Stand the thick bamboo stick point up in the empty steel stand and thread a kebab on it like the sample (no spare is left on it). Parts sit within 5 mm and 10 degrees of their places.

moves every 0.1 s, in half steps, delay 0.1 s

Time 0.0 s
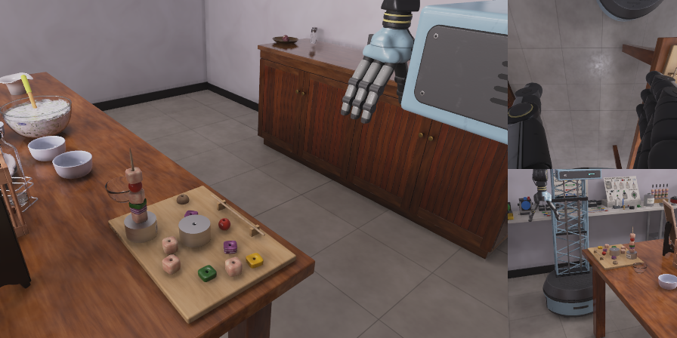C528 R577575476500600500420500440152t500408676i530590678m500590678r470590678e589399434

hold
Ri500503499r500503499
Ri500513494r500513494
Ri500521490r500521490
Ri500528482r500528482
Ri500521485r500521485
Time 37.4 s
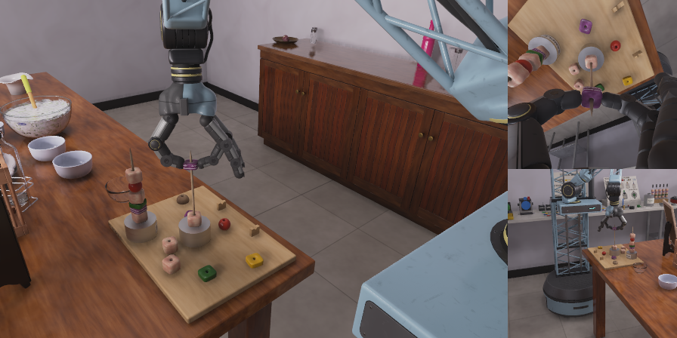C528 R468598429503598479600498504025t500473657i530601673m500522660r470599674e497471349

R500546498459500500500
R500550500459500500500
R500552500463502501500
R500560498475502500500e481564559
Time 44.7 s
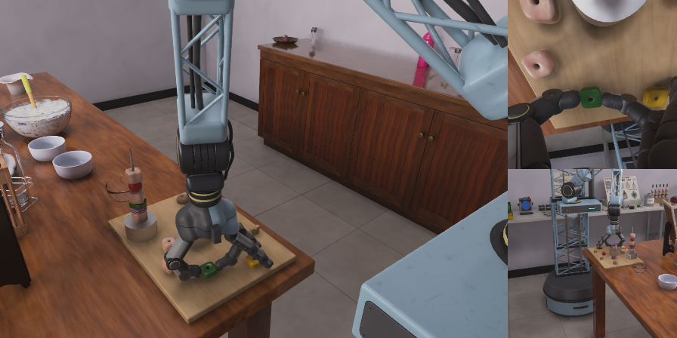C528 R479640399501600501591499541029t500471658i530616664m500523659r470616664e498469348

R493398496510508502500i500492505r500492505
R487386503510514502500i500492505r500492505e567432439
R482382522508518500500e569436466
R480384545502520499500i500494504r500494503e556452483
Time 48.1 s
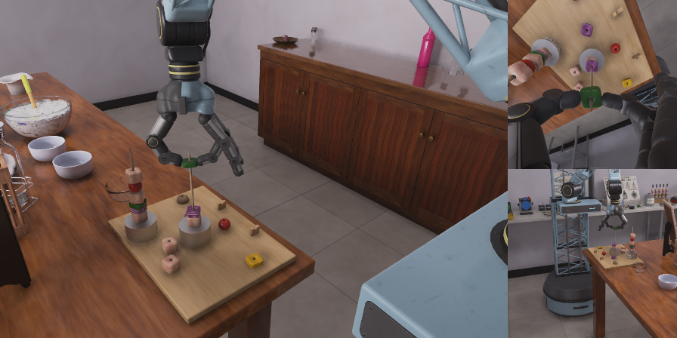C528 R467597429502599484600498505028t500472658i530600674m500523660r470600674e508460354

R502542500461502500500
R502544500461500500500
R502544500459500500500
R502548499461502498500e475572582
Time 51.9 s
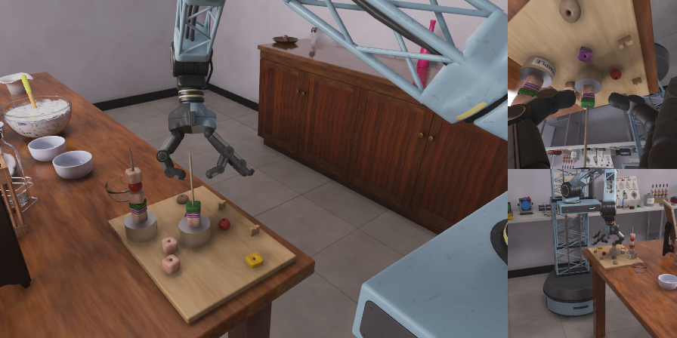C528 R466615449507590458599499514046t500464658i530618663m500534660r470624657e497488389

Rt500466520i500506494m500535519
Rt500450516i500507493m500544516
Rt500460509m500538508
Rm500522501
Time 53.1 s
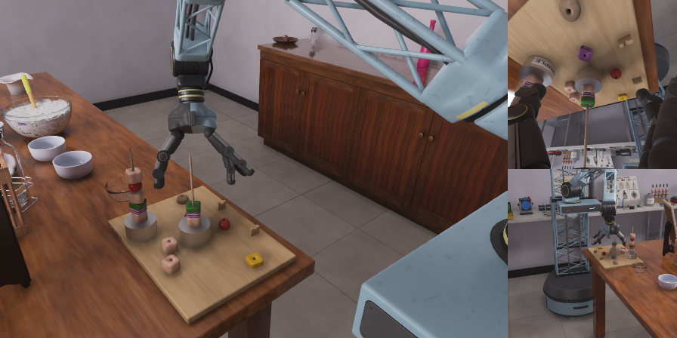C528 R466615448507591458599499514142t500415676i530619662m500581678r470624657e497487388

R503492488504498501500m500489500
R504488483506498501500t500507500m500489500
R505488479508498502500t500506500m500489500
R504488476508496502500t500507500m500489500
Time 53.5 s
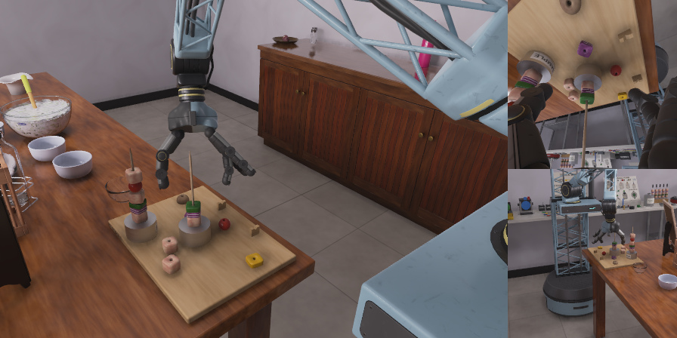C528 R467613445506592461599500516119t500425676i530619662m500568678r470624657e497484385

R504484474508496502500t500507500m500489500
R504484468510496501500t500508500m500489500
R503482466512496501500t500508500m500489500
R502484461512496503500t500509500m500488500
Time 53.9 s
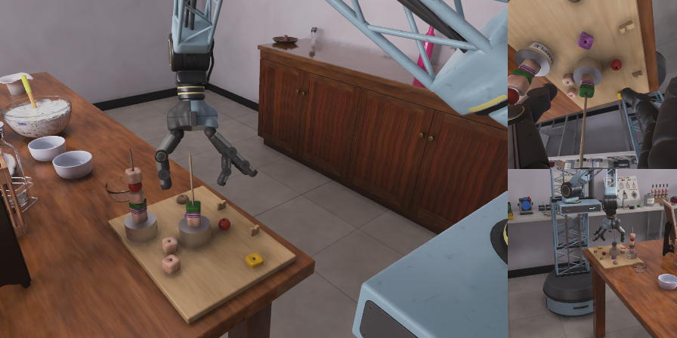C528 R468611440506594467598500518099t500433677i530619662m500555678r470624657e499477377

R502482459514496503500t500509500m500488500
R503482457514494502500t500509499m500488500
R500482452514494502500t500509500m500489500
R499486454514494502500t500509500m500495500
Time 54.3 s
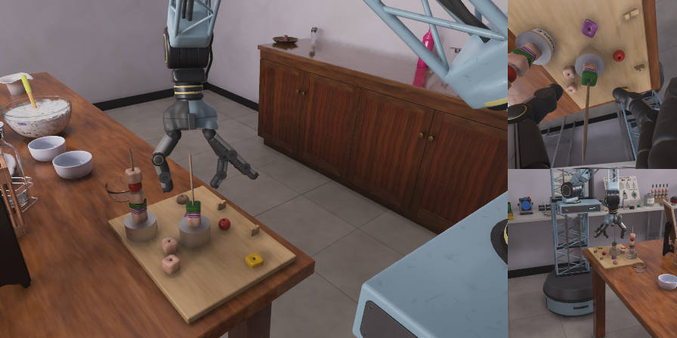C528 R468607431505597477598500522076t500442676i530619662m500541678r470624657e502469366

R501488455514494503500t500509500m500495500
R501490455516494504500t500510500
R501492455514496503500t500511500
R501496457514496502500t500512500
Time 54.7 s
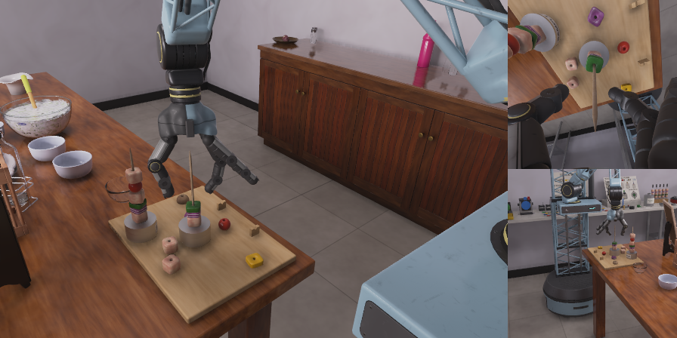C528 R469605422503599487597500525061t500452676i530619662m500536678r470624657e506462355

R500500461512494501500t500502499m500496499
R499506463510494502500t500503499i500502498m500492498r500497503e507490456
R496508468508494502500t500502500i500506495m500500499r500500499e505494464
R493514469508494502500t500502500m500501500e501498471
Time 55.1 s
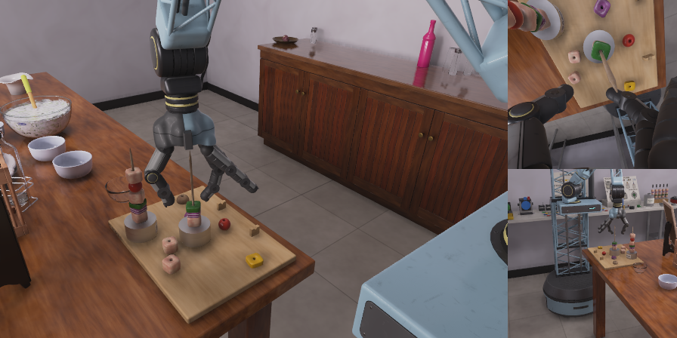C528 R468605414501600494596500529049t500458676i530618663m500531677r470624658e509458346

R489518470506492501500t500505500i500505496m500498500r500499500
R488524472504492501500t500503500i500504496m500503501r500503497
R484528475504492501500i500502498r500503497
R481532477504492501500r500507494
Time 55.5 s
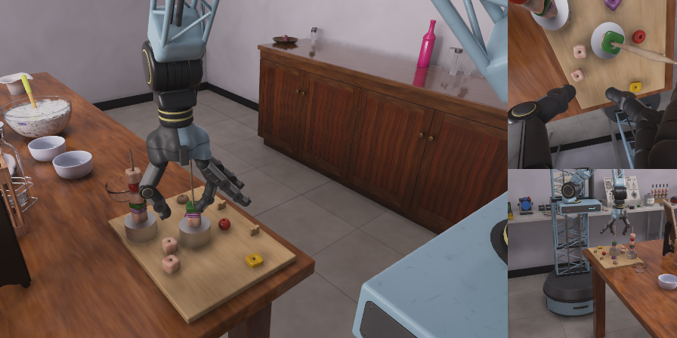C528 R466609409501600498594500534047t500462676i530623658m500532678r470618663e508458341

R481532479502490500500
R482534483502492500500
R483534485500494500500r500503497
R485532486500494500500
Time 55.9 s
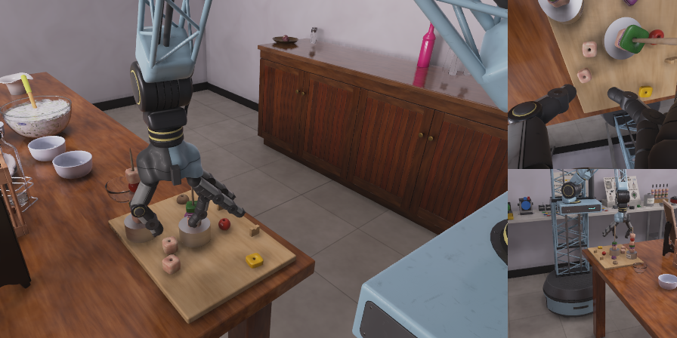C528 R462616405501600500592499539049t500462676i530625657m500535678r470624657e505461339

R490530491
R493528494500496502500r500503497
R495526495
R497522497500498500500
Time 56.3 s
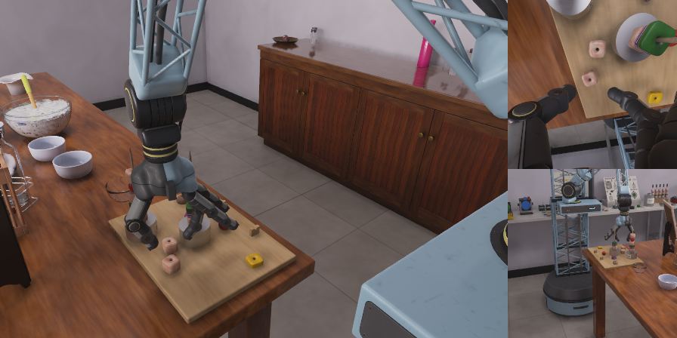C528 R460622403501600500591499542049t500462676i530625657m500535678r470622660e501465340

R497520497
R499516498
R500512500
R500508500
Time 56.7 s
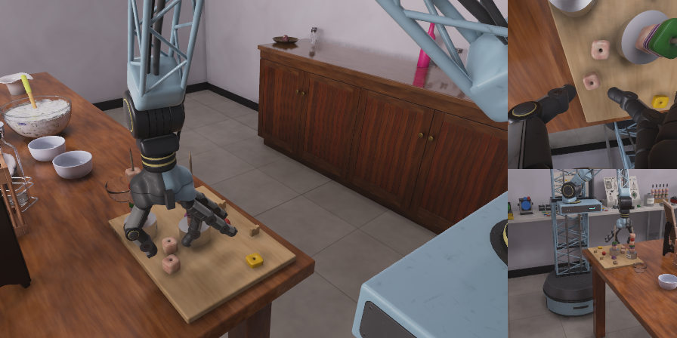C528 R459626402501600500590499543049t500462676i530625657m500535678r470623659e499467341

R500506500
R500504500
hold
hold
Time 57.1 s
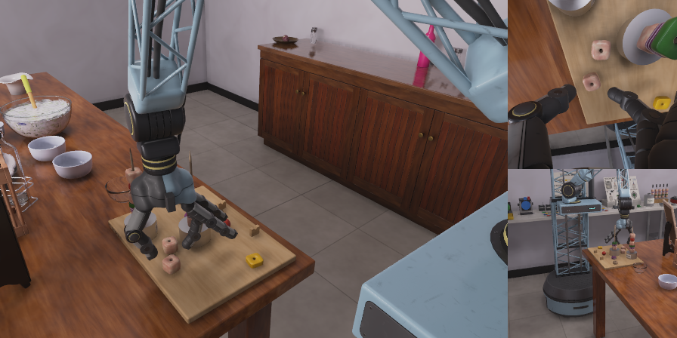C528 R459628402501600500590499543049t500462676i530625657m500535678r470623659e498468342

hold
R502510500
R500520500
R500532500
R500536500
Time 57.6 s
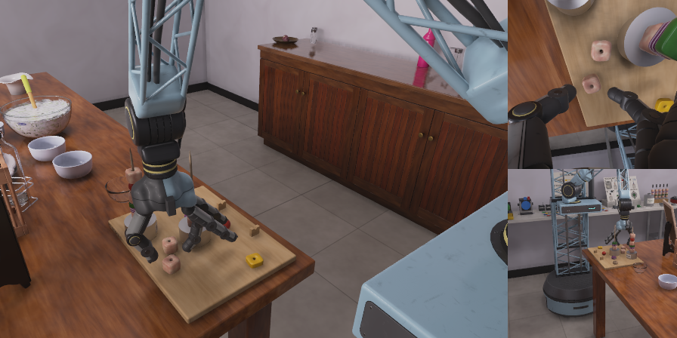C528 R459630402501600500590499543049t500462676i530625657m500535678r470623659e497469342

R502534500
R500526500
R500518500
R500510500
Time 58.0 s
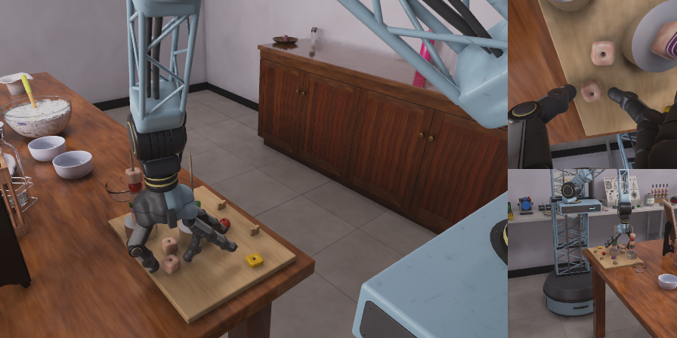C528 R459637402501600500590499543049t500462676i530625657m500535678r470623659e494473345

hold
R500500500
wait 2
Rt500504500m500496500r500502498
Rt500507500m500493500
Rt500510500m500490500
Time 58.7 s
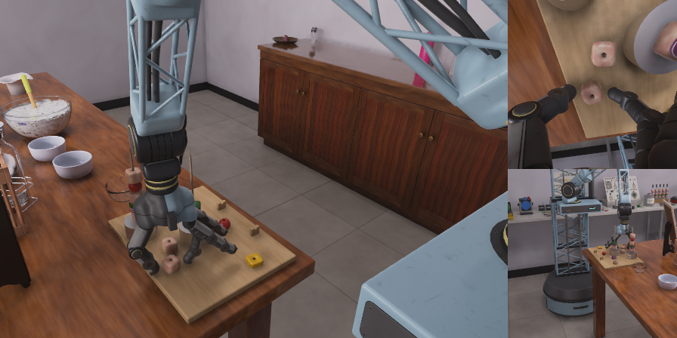C528 R459638402501600500590499543048t500463676i530625657m500534678r470623659e494474345

Rt500512500m500489500
Rt500512500m500488500
Rt500501500m500498500
Rt500502498i500496503m500494497r500501499
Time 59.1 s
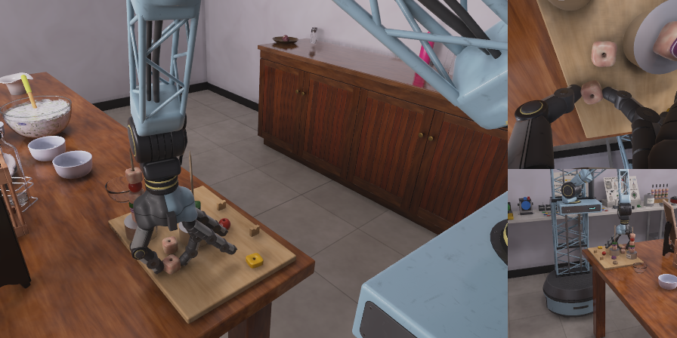C528 R459638402501600500590499543029t500473676i530625657m500525679r470622660e494474345

Rt500502498i500493506m500492496r500497503
R500494500t500507498i500493506m500490497r500494505
R502478500i500492506r500493505
R505452503500502500500i500492506m500492498r500494505
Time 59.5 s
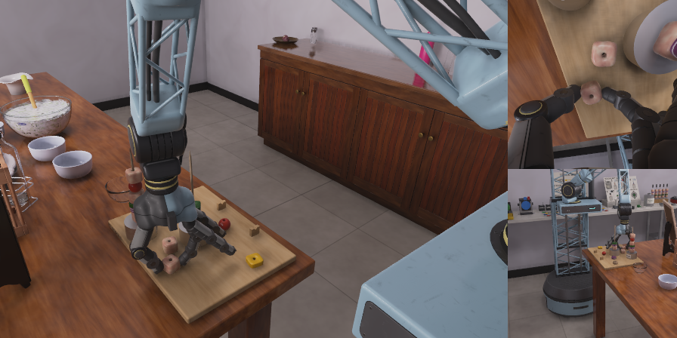C528 R459637402501600500590499543029t500472676i530619661m500524678r470619662e494474345

R511422507502506500500i500492506r500495504e536454472
R519396515502510500500i500492505r500494504e550440465
R525376523500514500500i500492505r500497502e562434468
R524366535500514500500e566434477
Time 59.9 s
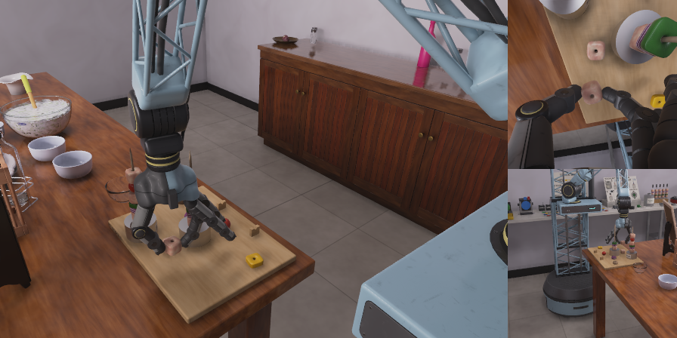C528 R461623404500600501592499539028t500473676i530610668m500524678r470612667e501465341

R520364544500510500500i500494504e562440485
R514366549499506498500e557448494
R509368552499504498500e554458499
R509380556499504498500
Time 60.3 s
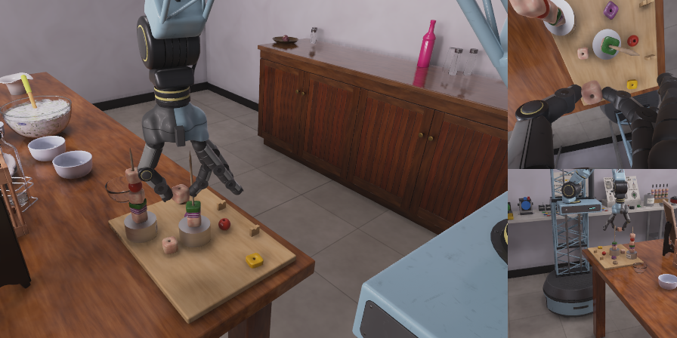C528 R465596412500600501595500532028t500473676i530603673m500524678r470606671e514452337

R511400563i500500499
R511432561500502498500
R508464551500502500500
R504486532i500499501
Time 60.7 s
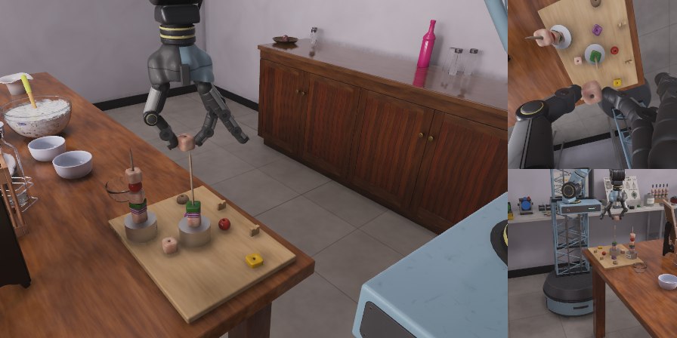C528 R467576423500600500595500530028t500473676i530601673m500524678r470606671e522447340

hold
hold
hold
R502500500
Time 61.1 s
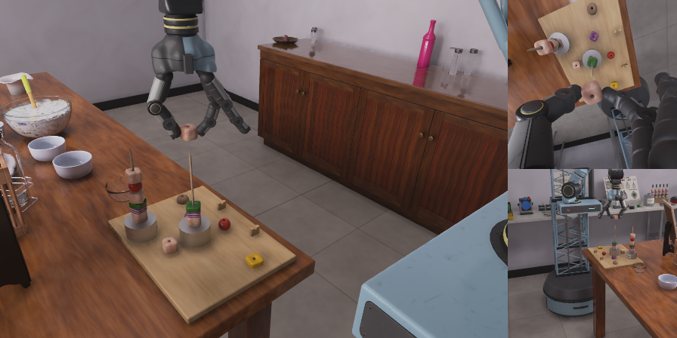C528 R468574427500600500595500530028t500473676i530601674m500524678r470606671e521447342

hold
hold
hold
R502500500
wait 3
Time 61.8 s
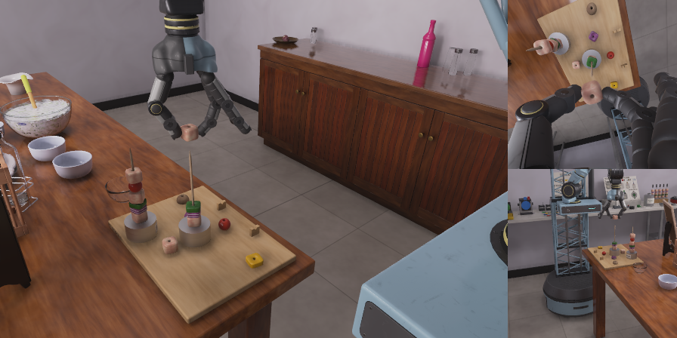C528 R468574427500600500595500530028t500473676i530600674m500524678r470606671e522447342

R498510510
R496522517
R498532516
R499532504
R500530498
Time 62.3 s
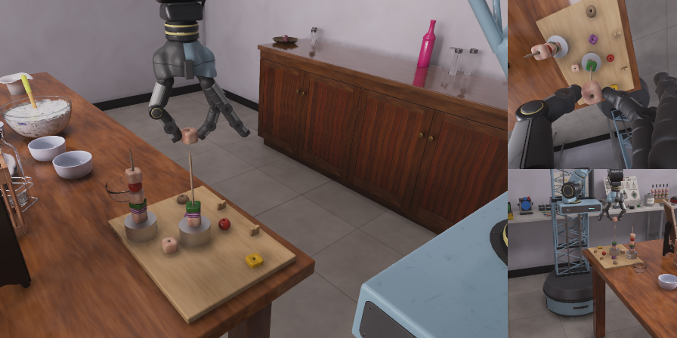C528 R468578430501600500595499530028t500473676i530600674m500524678r470606671e519449344

R500526500
R502530500
R502534500498500500500
R500544500486500497500
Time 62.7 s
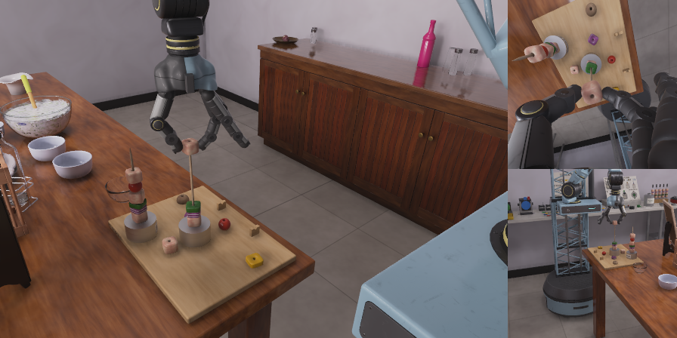C528 R468584430500600500595500530028t500473676i530600674m500524678r470606671e516451346

R497550503475500494500
R499554506468500490500
R499554504466500489500
R499556504466500489500e451570578
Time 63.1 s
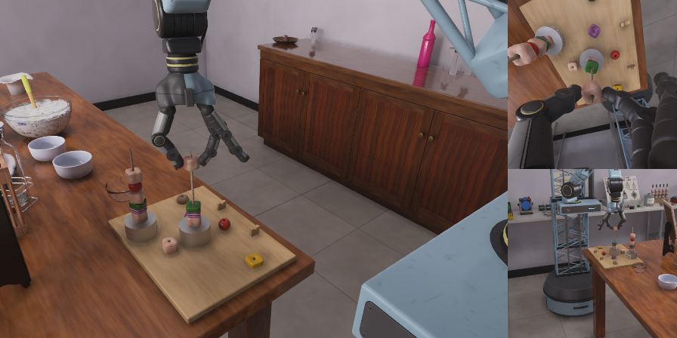C528 R468593430505599486595499530028t500473676i530600674m500524678r470606671e509459355

R499556506463500491500e453574579
R499558504463500491500
R501556504465502491500
R501552502473502493500
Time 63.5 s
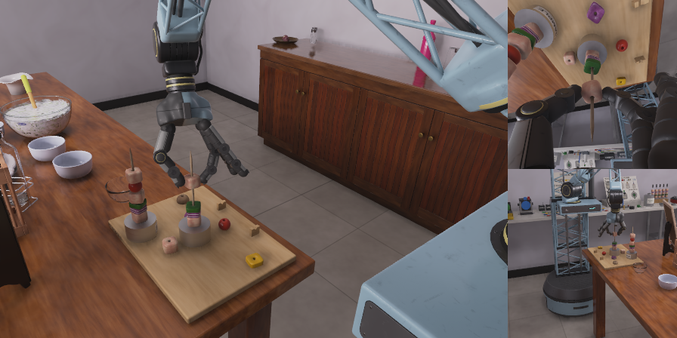C528 R467604430513592463595499530028t500473676i530600674m500524678r470606671e499474371

R500542502483500496500
R500530500492500498500
R500520500
R502510500
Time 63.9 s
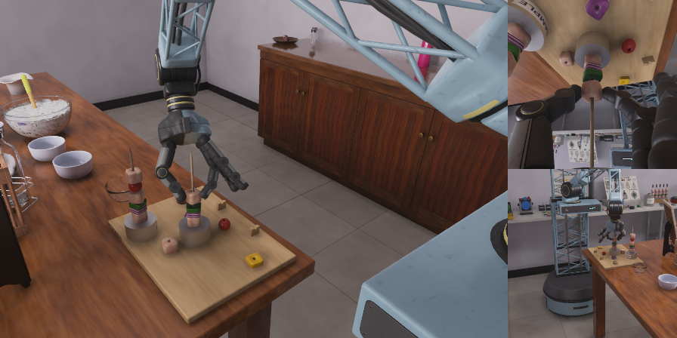C528 R467613430516585450595499530028t500473676i530600674m500524678r470606671e495485381

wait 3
R500500500
hold
R498500500
hold
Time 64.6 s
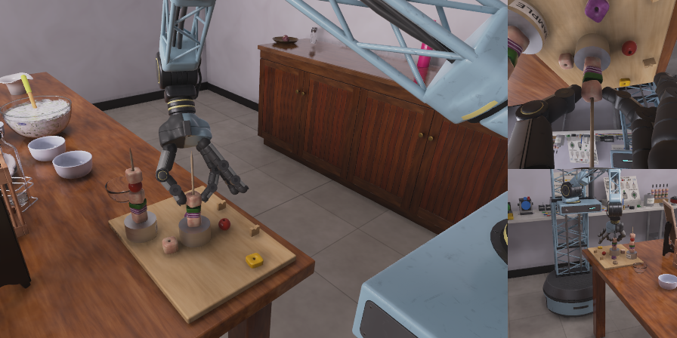C528 R467615430516585450595500530028t500473676i530600674m500524678r470606671e495485381

hold
hold
Rt500504499m500493498r500503498
R500502500t500501500m500498500r500501499
Rt500499500m500501500r500501500
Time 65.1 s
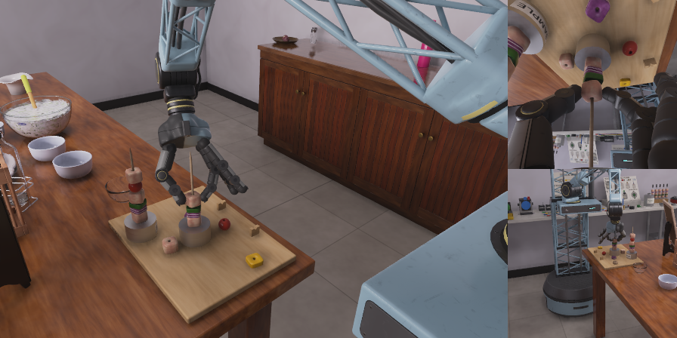C528 R467615430516585450595500530028t500473676i530600674m500524678r470606671e495485381

hold
R501498502t500499500m500501500r500502499
R500498506t500499500
R496496516t500497500m500503500
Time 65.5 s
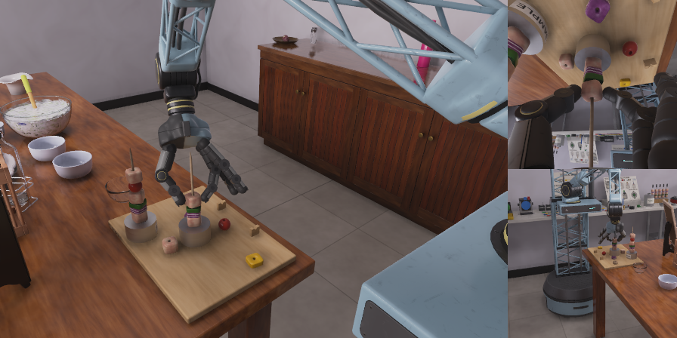C528 R467615430516585450595500530032t500471676i530600674m500526679r470607671e495485381

R495494530500496500500t500493499i500508495m500507499r500506496
R499492551503484503500t500494499i500515490m500506499r500510492
R508492566509472506500t500496500i500516490r500513490
R523498566514456512500t500499500i500516489m500501500r500510492
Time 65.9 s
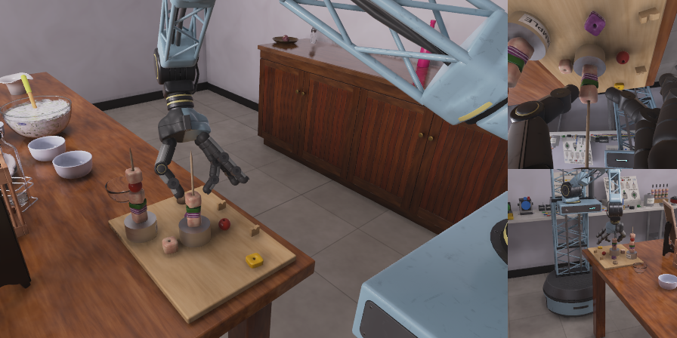C528 R467614438518586453593500536043t500466676i530609669m500532678r470612667e495487384

R536504554517444515500i500511491
R543508540520438518500i500507494r500505496e511466474
R544508530520436519500r500505496
R540508522517434521500i500505496r500505496
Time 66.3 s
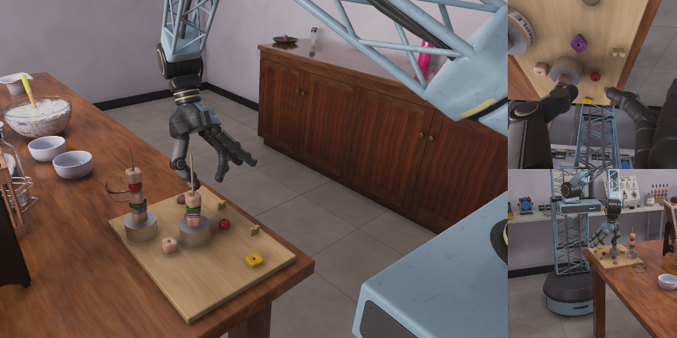C528 R474615449523593471572503569044t500465676i530621661m500532678r470619662e497484384

R536506520515434520500r500505496
R534506513513434522500
R532506506513436522500r500502498
R531508500511436523500r500502498
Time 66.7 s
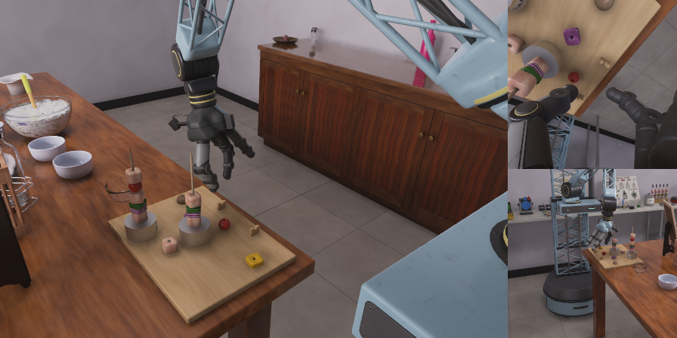C528 R481617453517598490533504594044t500465676i530625657m500532678r470623659e503474381

R530510495508436525500
R531510491504436524500r500503497
R530512487502438523500
R525512484498442522500
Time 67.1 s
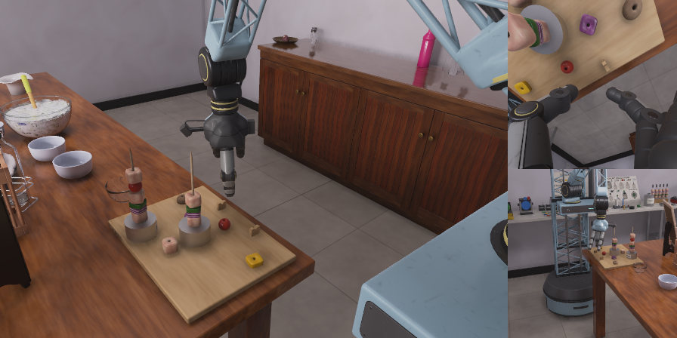C528 R487619452503600500488500599044t500465676i530625657m500532678r470622659e516462385

R521512483497446520500r500504496
R516510479496446517500r500504496
R509508473494442517500
R500504469490436516500
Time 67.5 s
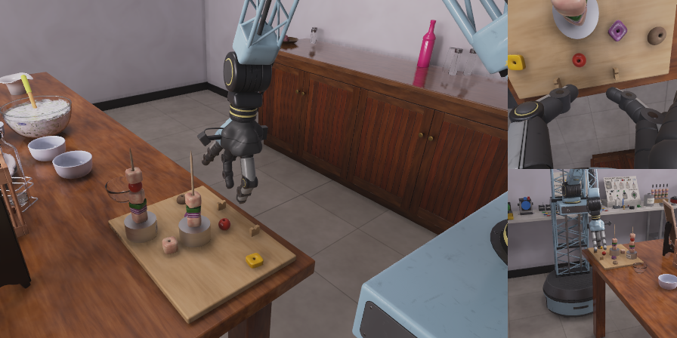C528 R490621448490599497450498586044t500465676i530625657m500532678r470622659e531457396

R486500466489434512500e541504543
R474504464490440508500r500503497e515512531
R466514464491452504500
R473526477494466500500r500504496
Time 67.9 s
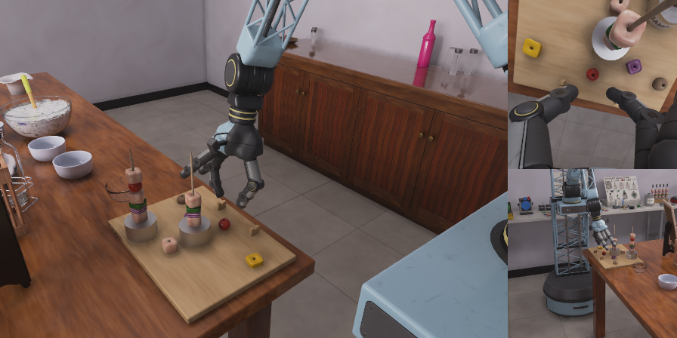C528 R487622441487598486418497557044t500465676i530625657m500532678r470622660e540457404

R485532488496482499500
R493526494
R499514498500498500500
hold
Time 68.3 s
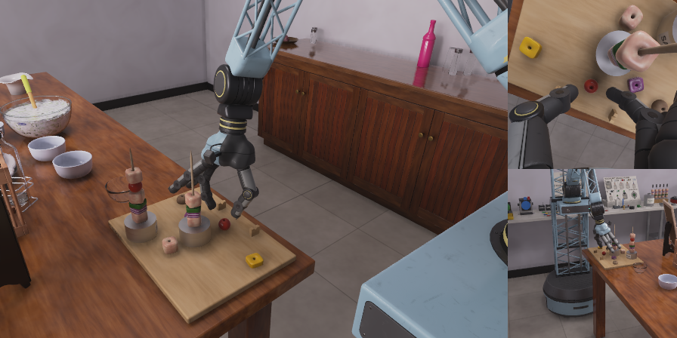C528 R484627438489598482412499547044t500465676i530625657m500532678r470622660e536462408

hold
hold
R501508502
R500520500
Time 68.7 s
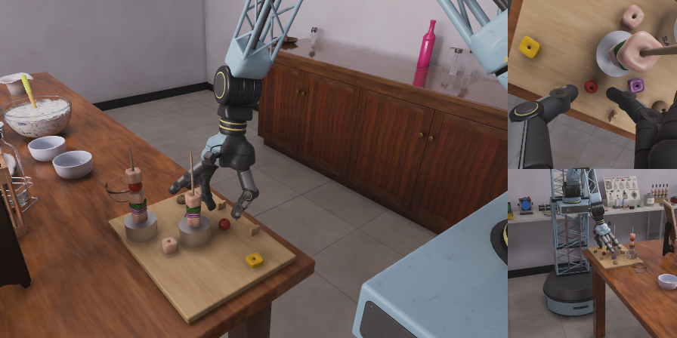C528 R484627438489598482411499546044t500465676i530625657m500532678r470622660e536462408

R500532500
R500536500
R502534500
R500528500
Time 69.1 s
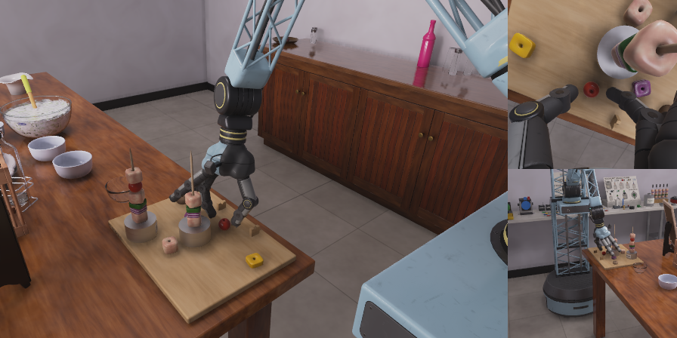C528 R484634438489598482411499546044t500465676i530625657m500532678r470622660e534466411

R500518500
R500510500
R500504500
hold
